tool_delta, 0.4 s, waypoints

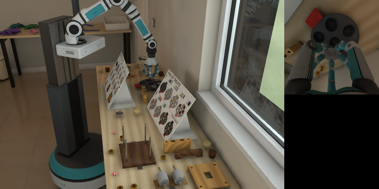R 66 820 1933, 0 100 -1, 99 0 16, 42, tips 0 -29 146, 27 -9 146, 17 24 146, -17 24 146, -28 -9 146. Base. Camera 1773, 0 46 89, 100 0 0

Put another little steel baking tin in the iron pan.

R514504517499501500485t500505498i495500498m497496498r503496498l506501498 B500500500
